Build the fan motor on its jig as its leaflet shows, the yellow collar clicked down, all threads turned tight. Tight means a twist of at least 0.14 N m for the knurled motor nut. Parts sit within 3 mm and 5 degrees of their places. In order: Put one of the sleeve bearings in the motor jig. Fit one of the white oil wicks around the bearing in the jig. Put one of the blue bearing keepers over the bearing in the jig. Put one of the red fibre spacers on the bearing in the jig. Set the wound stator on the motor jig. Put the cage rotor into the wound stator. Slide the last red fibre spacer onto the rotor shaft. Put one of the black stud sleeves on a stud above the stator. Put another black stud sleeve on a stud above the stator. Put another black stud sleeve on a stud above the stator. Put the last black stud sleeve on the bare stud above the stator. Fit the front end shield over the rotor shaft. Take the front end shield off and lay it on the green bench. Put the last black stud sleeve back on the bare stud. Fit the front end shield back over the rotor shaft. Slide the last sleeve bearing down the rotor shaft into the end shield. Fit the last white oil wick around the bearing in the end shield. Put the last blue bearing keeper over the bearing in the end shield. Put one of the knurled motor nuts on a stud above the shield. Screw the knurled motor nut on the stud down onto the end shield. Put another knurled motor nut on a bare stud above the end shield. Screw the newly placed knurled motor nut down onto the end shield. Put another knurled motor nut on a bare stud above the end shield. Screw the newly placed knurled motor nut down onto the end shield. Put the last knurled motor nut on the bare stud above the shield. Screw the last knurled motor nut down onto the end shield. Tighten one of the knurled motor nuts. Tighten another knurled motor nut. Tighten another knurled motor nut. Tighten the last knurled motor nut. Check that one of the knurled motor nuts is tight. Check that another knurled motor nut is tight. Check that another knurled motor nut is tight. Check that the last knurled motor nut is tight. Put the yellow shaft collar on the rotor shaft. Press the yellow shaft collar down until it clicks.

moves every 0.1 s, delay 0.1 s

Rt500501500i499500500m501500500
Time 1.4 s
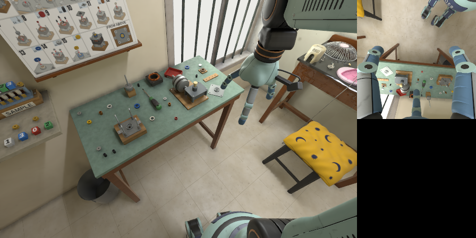C554 R555592338500600501402500480142t500418647i571541647m429541647e554505254

Rt500512500i490494500m510494500
hold
Rt500511499i491495499m509495499
Rt500507499i491495499m509495499
Rt500506500i490495500m510495500
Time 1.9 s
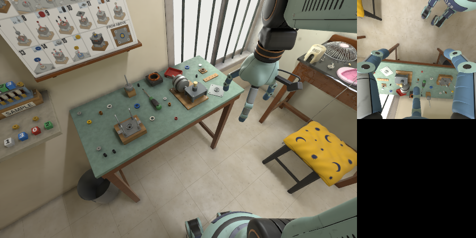C554 R555592338500600501402500480122t500431647i560534647m440534647e554505254

Rt500505500i490494500m510494500
Rt500506500i489494500m511494500
Rt500507500i490494500m510494500
Rt500508500i490494500m510494500
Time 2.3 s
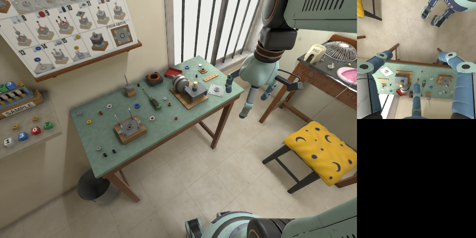C554 R555592338500600501402500480098t500439646i547528647m453528647e554505254

Rt500508500i490494500m510494500
Rt500508500i490494500m510494500
Rt500509500i490494500m510494500
Rt500510500i490494500m510494500
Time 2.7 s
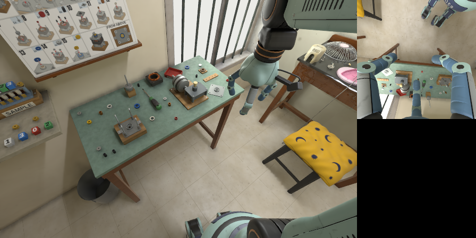C554 R555592338500600501402500480074t500448647i536521647m464521647e554505254

Rt500512500i490494500m510494500
Rt500512500i489494500m511494500
Rt500512500i489494500m511494500
Rt500512500i495497500m505497500
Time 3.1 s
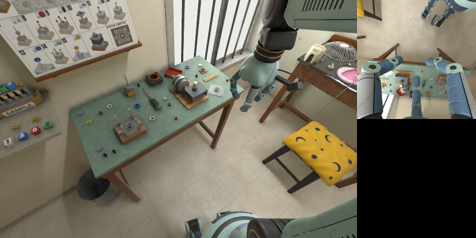C554 R555592338500600501402500480047t500462647i524514647m476514647e554505254

Rt500512500i495497500m505497500
Rt500512500
Rt500501500i495497499m505497499
Rt500504500i499499500m501499500
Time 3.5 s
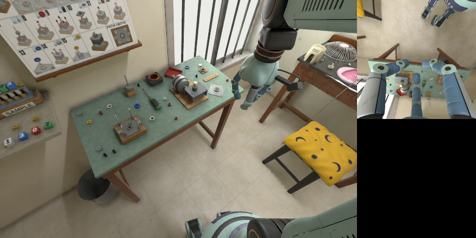C554 R555592338500600501402500480028t500477647i518511647m482511647e554505254

Rt500502499i497498499m503498499
hold
Rt500502500i501501500m499501500
hold
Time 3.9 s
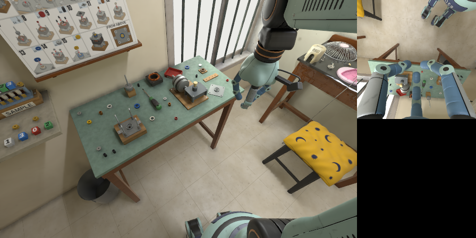C554 R555592338500600501402500480022t500479646i516509646m484509646e554505254

hold
R500501500
R500505499e500505500
R500512499e500512500
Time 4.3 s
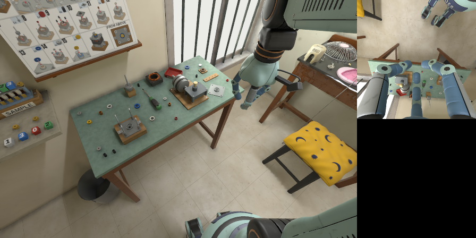C554 R555593337500600501402500480025t500480646i518510647m482510647e554505254

R500519499e500520500
R500522499500500500500e500523500
R500525500e500524501
R500523501e500523500
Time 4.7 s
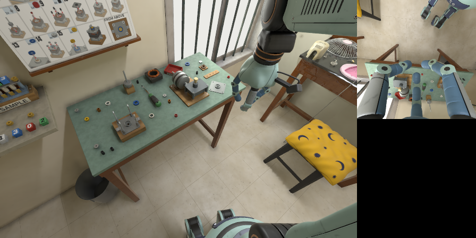C554 R555594337500600500402500480025t500480646i518510647m482510647e554505254

R500520501e500522500
R500519500e500521499
R500520500e500520500
R500519501e500519500
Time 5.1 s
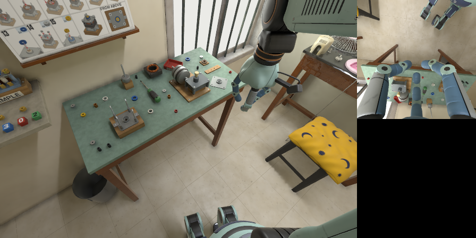C554 R555593337500600500402500480025t500480646i518510647m482510647e554505253

R500520501e500520501
R500521500e500520500
R500520500e499520500
R500520500e499520500
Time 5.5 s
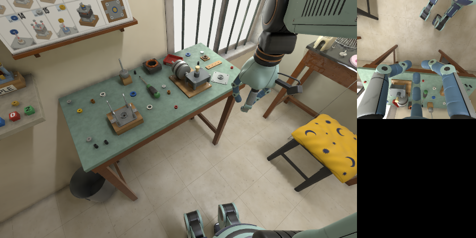C554 R555594336500600500402500480025t500480646i518510647m482510647e554505253

R500517500e499520499
R500511500e499517497
hold
hold
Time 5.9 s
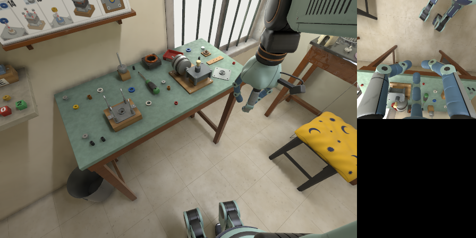C554 R556592335500600500402500480025t500480646i518510647m482510647e554505251

hold
hold
hold
hold
B506498505
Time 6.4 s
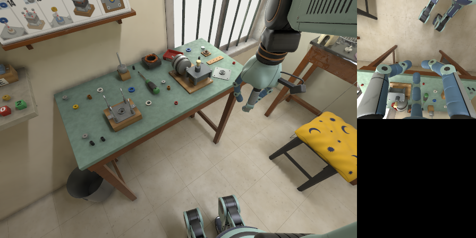C554 R556592335500600500402500480025t500480646i518510647m482510647e554505251

B517496513
B529493522
B539491530
B548489536
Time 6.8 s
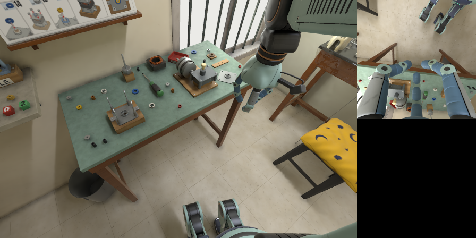C554 R556592335500600501402500480025t500480646i518510647m482510647e554505251

B555488542
B561487546
B564487549
B565487550
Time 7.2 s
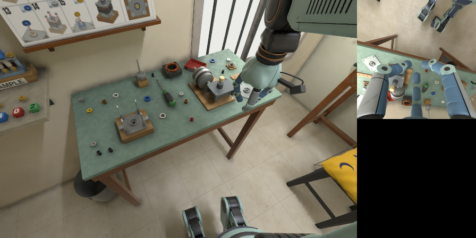C554 R556592335500600500402500480025t500480646i518510647m482510647e553505251

B563487549
B561487547
B556488543
B549489538
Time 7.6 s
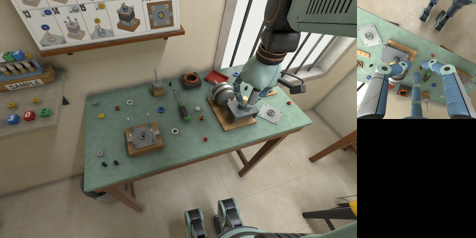C554 R556592335500600500402500480025t500480646i518510647m482510647e553505251

B541491532
B531493524
B521495516
B509498507
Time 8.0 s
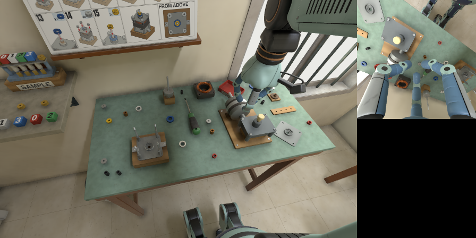C554 R556592335500600500402500480025t500480646i518510647m482510647e554505251

hold
hold
hold
hold
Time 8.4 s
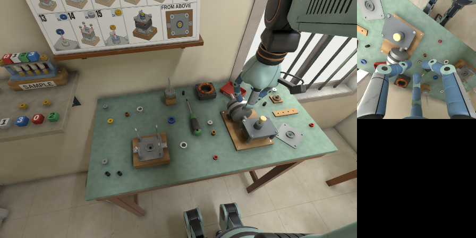C554 R556592335500600500402500480025t500480646i518510647m482510647e554505251

hold
hold
R496509500
R490520501
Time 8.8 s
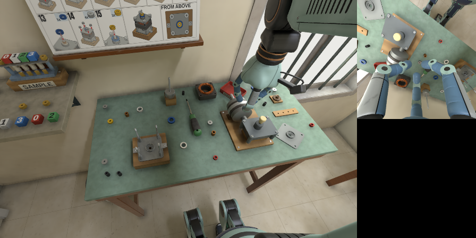C554 R555593335500600500402500480025t500480646i518510647m482510647e554505252

R484532501
R480540501
R476546501
R475548501500501500500
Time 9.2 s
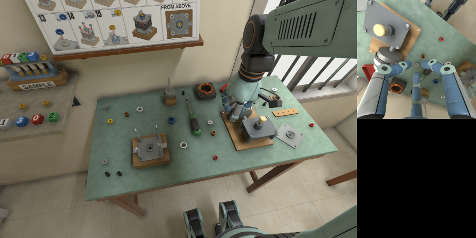C554 R547610336500600500402500480025t500480646i518511647m482511647e553507259

R478543501
R484537501
R491529500
R496522500
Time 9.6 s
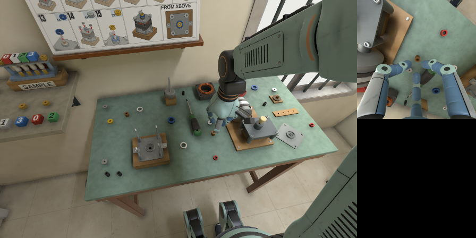C554 R539626336500600500402500481025t500480646i518511647m482511647e552510269

R499511500
hold
hold
hold
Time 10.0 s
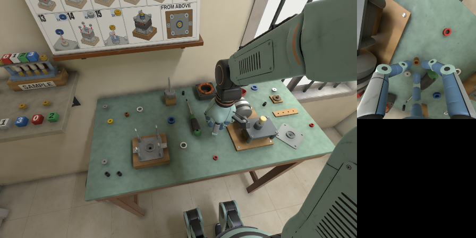C554 R539629336500600500402500481025t500480646i518511647m482511647e551510271

hold
R500507501
R500513501
R500515501
R500513500
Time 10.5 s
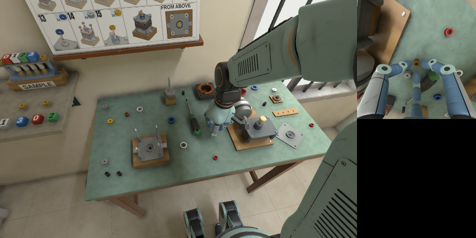C554 R539633336500600500402500481025t500480646i518511647m482511647e551511274

R500510500
R500506500
R500503500
hold
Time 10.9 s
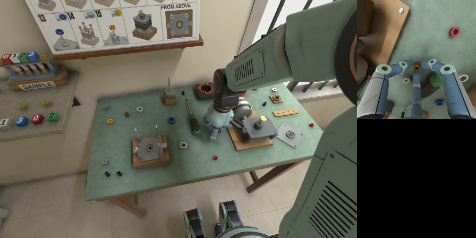C554 R539637336500600500402500481025t500480646i518511647m482511647e550512276

hold
R500500500t500505500i496497500m504497500
hold
Rt500505500i496497500m504497500
Rt500505500i496497500m504497500
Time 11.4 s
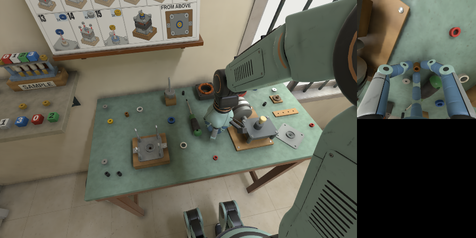C554 R539637336500600500402500481018t500484647i515508647m485508647e550512276

Rt500505500i496498500m504498500
Rt500503500i498499500m502499500
Rt500501499i497498498m503498498
hold
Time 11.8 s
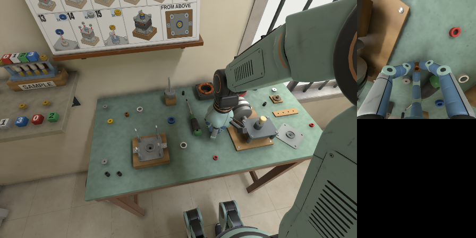C554 R539637336500600500402500481013t500487647i513507647m487508647e550512276

R500499500
R500495500t500502499i497499499m503499499
R500490500
R500485500
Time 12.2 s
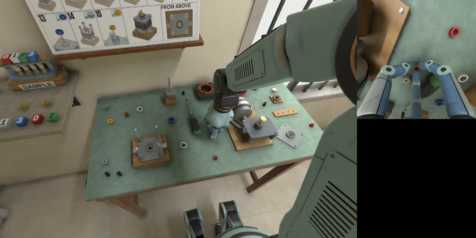C554 R539635336500600500402500481013t500486647i513507647m487507647e551512274

R500486500
R500492500
hold
hold
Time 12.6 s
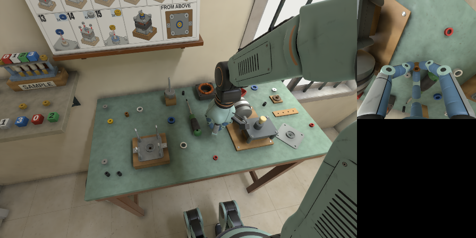C554 R539631336500600500402500481013t500486647i513507647m487507647e551511272

hold
R498491499
R493481498
R482472494500500501500
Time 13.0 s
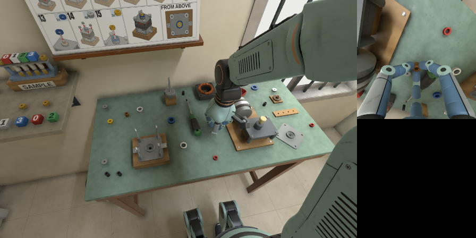C554 R538627336500600500402500481013t500486647i513507647m487507647e551510269

R469468490
R459468487
R453471485499500501500
R450473484499500502500
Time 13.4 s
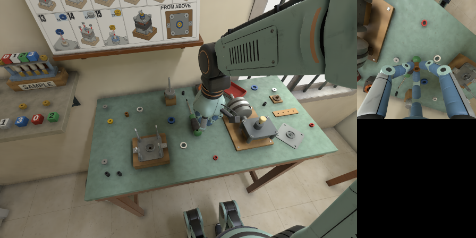C554 R522613330499600500402499481013t500486647i513507647m487507647e552507261

R448475484
R448477484499500502500
R447479483
R448483483499500502500
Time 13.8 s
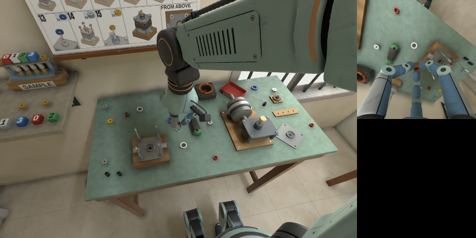C554 R499603323497600500402497481013t500486647i513507647m487507647e551507261

R451489485
R460498488500500502500
R470506491
R483513495499500502500
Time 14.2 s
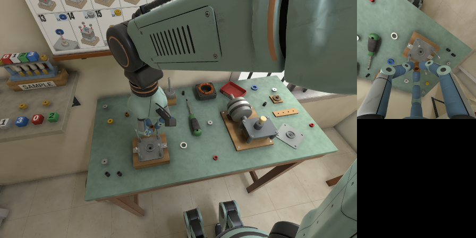C554 R482601318496600500402496481013t500486647i513507647m487507647e546509264

R493516498
R498511499
R500504500
hold
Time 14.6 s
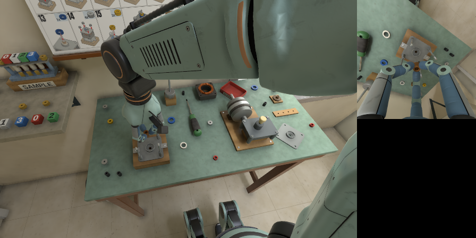C554 R480606317495600499402495481013t500486647i513507647m487507647e544509266

hold
R500505499
R499511499
R499520500
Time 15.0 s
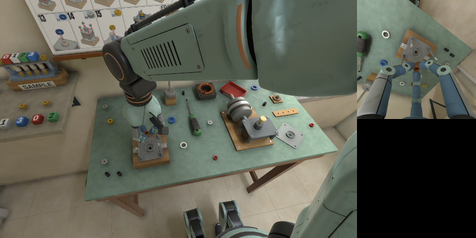C554 R480608317495600499402495481013t500486647i513507647m487507647e543510266

R500526500
R500528500
R500527500
R500522500
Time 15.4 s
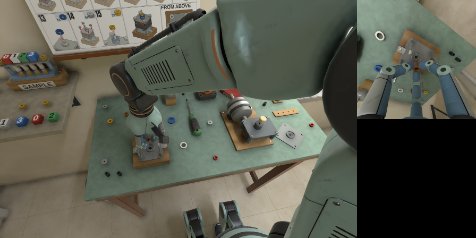C554 R480619317495600498402495481013t500486647i513507647m487507647e540511270

R500516500
R500508500i497499498m502498498
hold
hold
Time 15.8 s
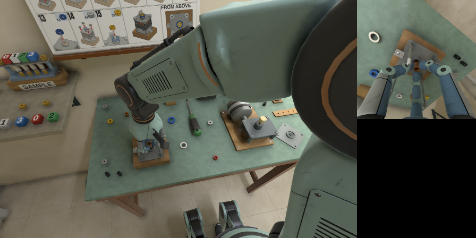C554 R480624317495600499402495481013t500486647i513507646m487507646e538512272

hold
R500504500
R500507500
R500507500
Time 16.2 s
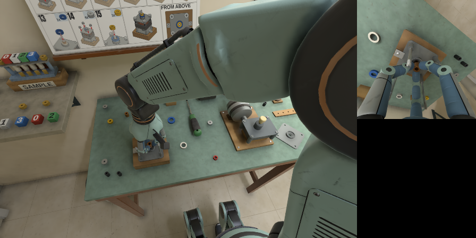C554 R480625317495600499402495481013t500486647i513507646m486507646e537513272

R500506500
R500505500
R500504500
R500503500
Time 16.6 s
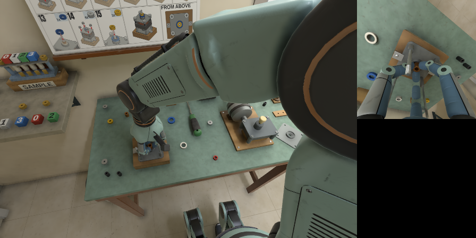C554 R480628317495600499402495481013t500486647i513507646m486507646e537513273

R500502500
hold
Ri499499499m502499499
Rt500501500i500499500m501500500
Rt500499500i501501500m499501500
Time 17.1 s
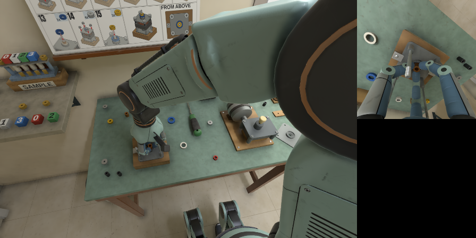C554 R480628317495600499402495481013t500486647i513507646m487507646e536513273

Rt500496500i503502500m497502500
Ri503502500
Rm497501500
hold
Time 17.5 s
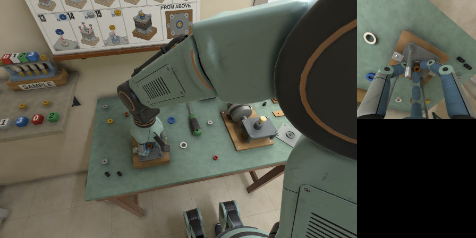C554 R480628317495600499402495481019t500483647i515509646m485508646e536513273

Rm497501501
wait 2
R500489500
R500477500m497502501
R500467500t500499500m500501500
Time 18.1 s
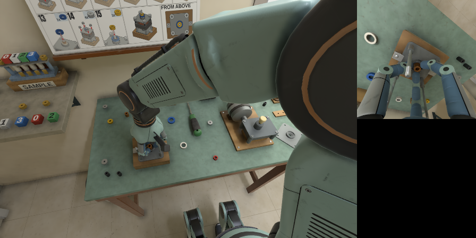C554 R480625317495600499402494481021t500482647i516509646m483509646e539512271

R500461500m501500500
R499461500t500499500
R502466501t500493500i506503500m496503500
R512477503
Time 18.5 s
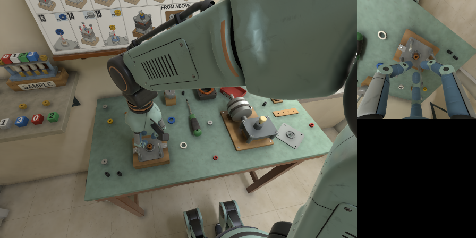C554 R480609317494600499402494481022t500481647i516509646m483509646e544509266

R523489505500500499500
R534503507501500498500
R540516508
R541531508500500498500
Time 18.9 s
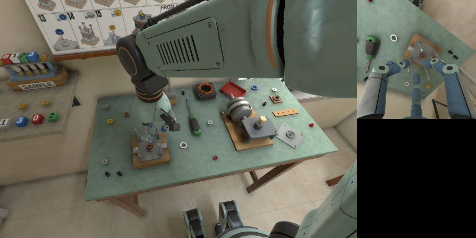C554 R491606319496600500402496481034t500475647i522512646m478512647e549508262

R538542508500500497500
R531544507
R526540505501500498500
R517531503501500498500
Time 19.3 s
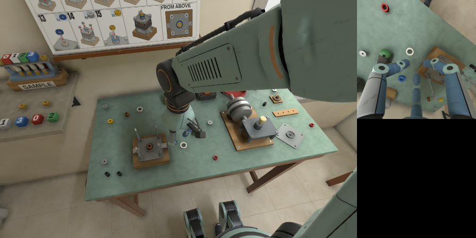C554 R506623322498600499402498481035t500475647i522512646m478512647e548509267

R508523501
R502512501
R500503500
hold
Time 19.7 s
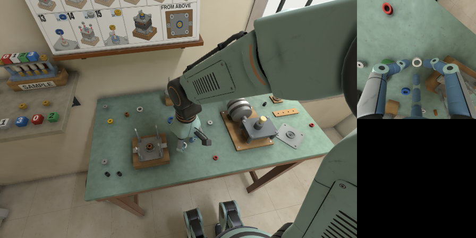C554 R510632323500600500402500481035t500475647i522512646m478512647e546510270

hold
R499507500
R498514500
R498515500
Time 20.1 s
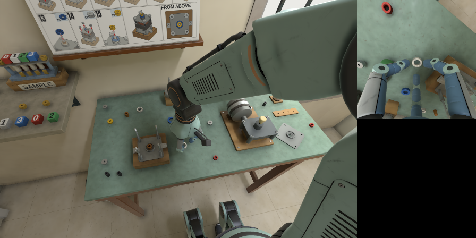C554 R509634323500600500402500481035t500475647i522512646m478512647e545511272

R499513500
R500510500
R501507500
hold
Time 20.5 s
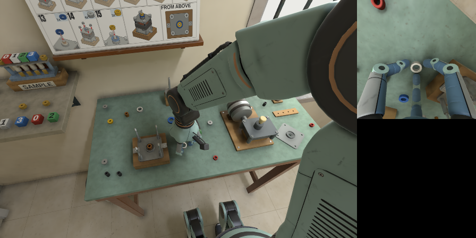C554 R509638323500600500402500481034t500475646i522512646m479513646e543512274

Rt500504500i496498500m503498500
hold
Rt500504500
Rt500505500i497498500m503498500
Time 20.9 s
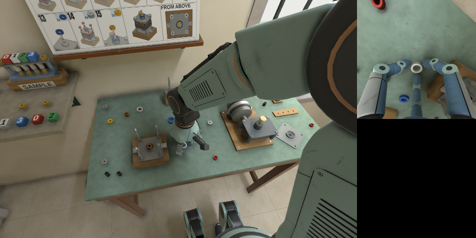C554 R509639323500600500402500481030t500477647i519511646m481512646e543512274

Rt500505500i497498500m503498500
Rt500505500i497498501
Rt500506499i496498500m503498500
Rt500506499i496498500m504498500
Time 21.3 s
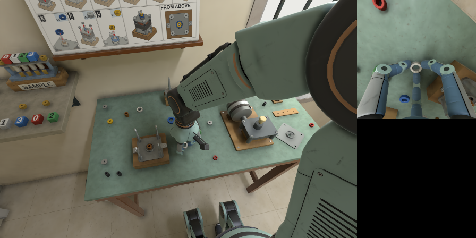C554 R509638323501600500402501481024t500479647i516509647m483510646e543512274

Rt500503499i497499499m502499499
Rm502499499
R499502500
R499498500
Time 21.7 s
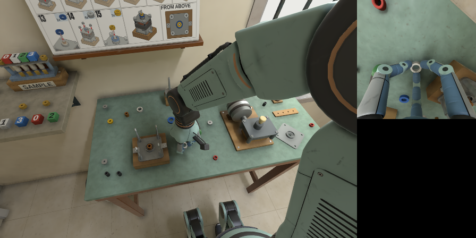C554 R509638323500600500402500481022t500480647i516509647m483510646e543512274

R499492500
R499485500
R500486500
R500493500m503499499
